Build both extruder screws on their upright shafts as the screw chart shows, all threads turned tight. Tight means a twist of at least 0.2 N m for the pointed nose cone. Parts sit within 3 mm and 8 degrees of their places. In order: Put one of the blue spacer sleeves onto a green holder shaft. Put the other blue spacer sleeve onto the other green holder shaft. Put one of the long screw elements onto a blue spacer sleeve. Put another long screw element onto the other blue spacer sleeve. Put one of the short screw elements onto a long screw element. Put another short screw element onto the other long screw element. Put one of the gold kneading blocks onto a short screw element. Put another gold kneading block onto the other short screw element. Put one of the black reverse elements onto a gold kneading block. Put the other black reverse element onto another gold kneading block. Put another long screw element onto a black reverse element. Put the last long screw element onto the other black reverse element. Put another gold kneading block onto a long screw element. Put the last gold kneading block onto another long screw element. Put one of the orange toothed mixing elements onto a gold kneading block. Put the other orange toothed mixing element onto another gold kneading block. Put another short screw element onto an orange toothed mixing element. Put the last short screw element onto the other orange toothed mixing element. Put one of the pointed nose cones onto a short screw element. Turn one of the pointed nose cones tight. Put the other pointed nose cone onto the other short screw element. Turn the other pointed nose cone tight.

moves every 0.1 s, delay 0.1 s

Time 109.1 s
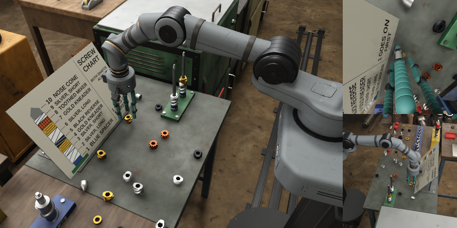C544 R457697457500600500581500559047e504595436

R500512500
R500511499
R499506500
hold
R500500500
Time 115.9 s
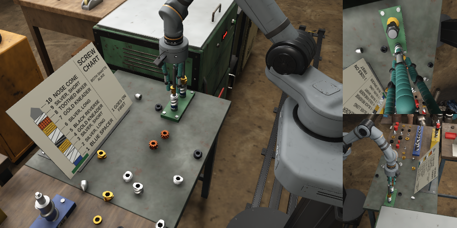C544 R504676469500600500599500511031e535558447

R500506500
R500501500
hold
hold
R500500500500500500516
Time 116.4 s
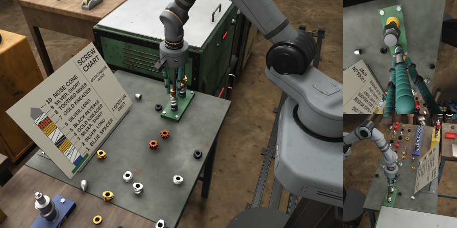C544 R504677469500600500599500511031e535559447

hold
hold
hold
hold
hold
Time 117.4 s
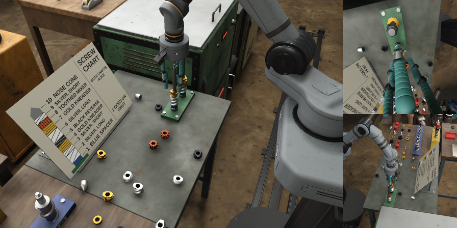C544 R504669469500600500599500511047e538555446

R500447500
R498447500500502499500
R495448502500504499500
R491459503499509499500
R485479505499514499500
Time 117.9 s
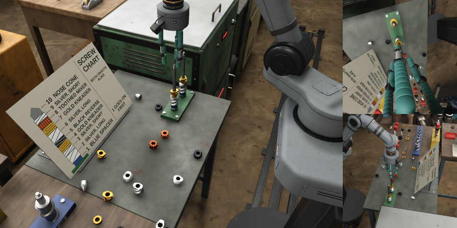C544 R502639470499600500600501504047e547544437

R481504507500518499500
R480526507500519499500
R483541506500517500500
R486549505500514500500
R489553504501511500500
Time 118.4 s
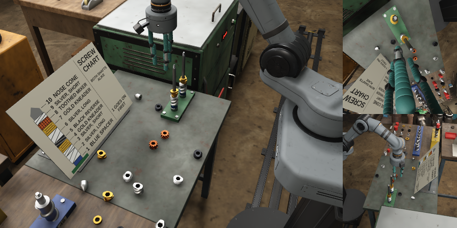C544 R493653473501600499596499474047e535553442

R489555504501510501500
R490555503501509501500
R491554504501509501500
R492553503501508501500
R494551502501506501500
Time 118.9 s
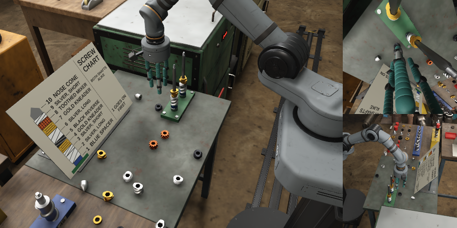C544 R488679475501600499591499459047e525566448

R495544502501504501500
R498533501
R500519501
R500508500
hold
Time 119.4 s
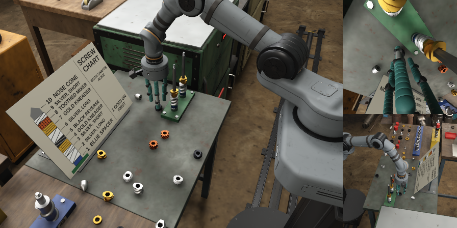C544 R487697475501600500589499454047e519580451

R500500500500500501500
hold
hold
R501507500e502507503
R501514500
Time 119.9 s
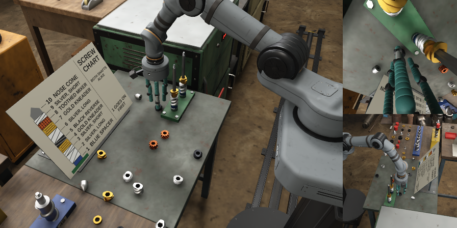C544 R487698475500600500589500454047e519581452

R501517501
R500516501
R500510501
R500503500
hold
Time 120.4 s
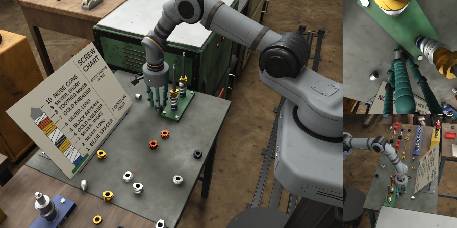C544 R487704476500600500589500454047e518586453

hold
R500500500500500500479
hold
hold
hold
hold
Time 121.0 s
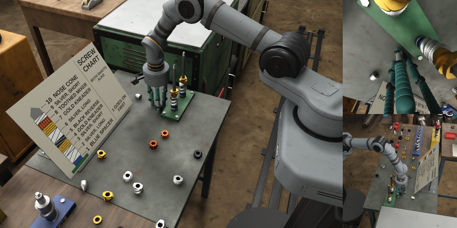C544 R487704476500600500589500454032e519586453

hold
hold
hold
R500490500
R500478500
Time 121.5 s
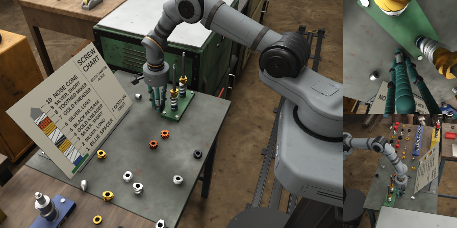C544 R487703476500600500589500454031e519585453

R500465500
R502456501
R503450502
R505448503500501499500
R506447503
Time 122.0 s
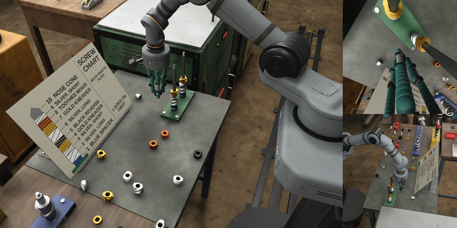C544 R488679476499600501589501454031e525568449

R505447502499501499500
R505447503
R505447503
R505447503500501499500
R506447503
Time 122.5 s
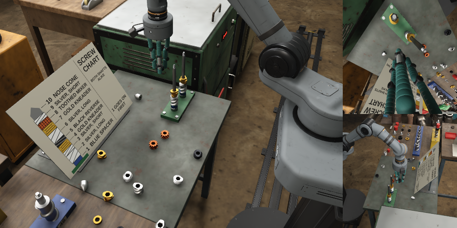C544 R491653478499600500588501453031e533556445

R507447504
R509448506499501499500
R515453509499502499500
R523462513500504500500
R531490516500504500500
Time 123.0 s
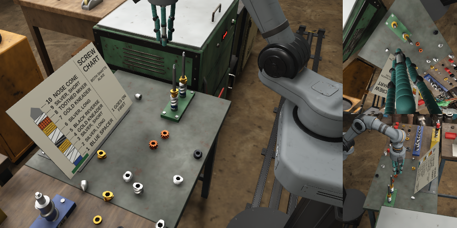C544 R498624481499600501586501450031e543547442

R534518518499504499500
R531535518499504499500e518500514
R525537514500503500500
R517530508501502500500
R508521503
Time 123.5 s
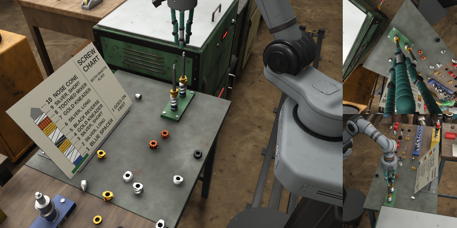C544 R513638489500600500583499445031e550547447

R501511500
hold
R500500500
hold
hold
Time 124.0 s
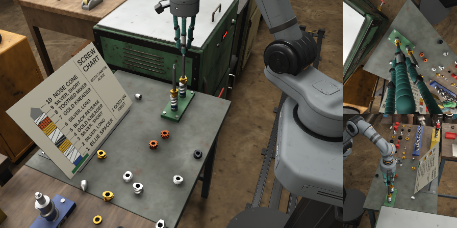C544 R513642489500600501583500445031e550547448

R500502500
R500504500
R500505500
R500505500
R500505500
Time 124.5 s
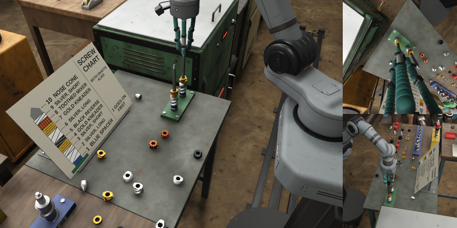C544 R513644489500600500583500445031e549548449

R500505500
R500504500
R500504500
R500505500
R500505500
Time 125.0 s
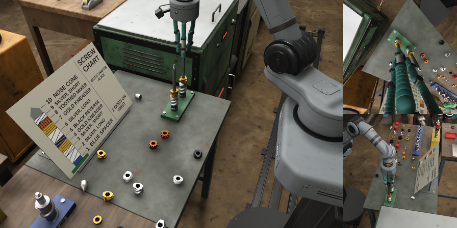C544 R513647489500600500583500445031e549549449

R500505500
R501505500
R501505500
R500505500
R500505500
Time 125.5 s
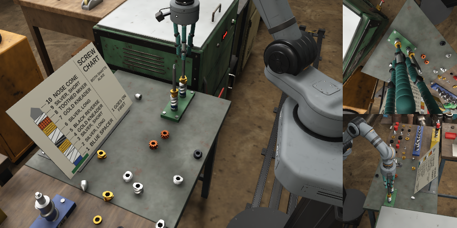C544 R514649490500600500583500445031e548549450

R500504500
R500502500
hold
hold
R500509500
R500519500
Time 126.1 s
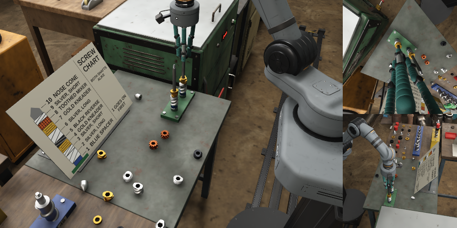C544 R514651490500600501583500445031e548550451

R500529500
R500535500500500501500
R500535500
R501532500
R500524500
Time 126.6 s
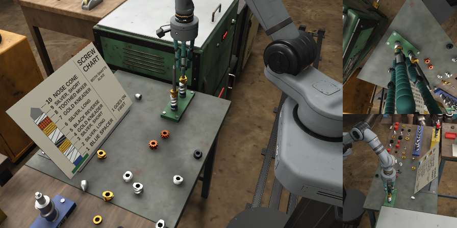C544 R514666490500600500583500445031e544556455

R500516500
R500507500500500500500
hold
hold
R500500500500500500517
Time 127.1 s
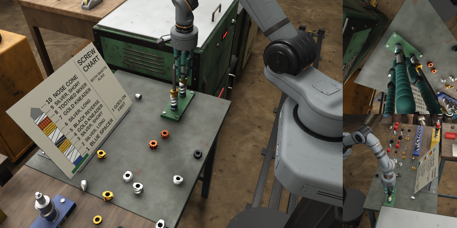C544 R514674490500600500583500444031e542560458

hold
hold
hold
hold
hold
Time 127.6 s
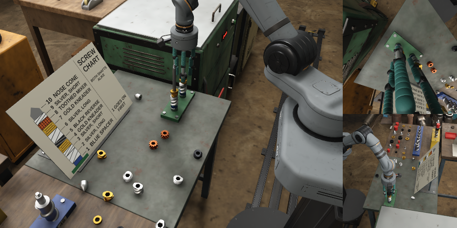C544 R514674490500600500583500444048e542560458

R500498500
R500489500
R500478500
R500465500
R500454500
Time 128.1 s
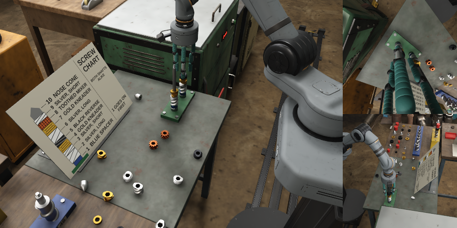C544 R514665490500600500583500444048e545555455

R500448500
R500447498
R501452488499499499500
R503461475499497499500
R505479460500496499500e516481472
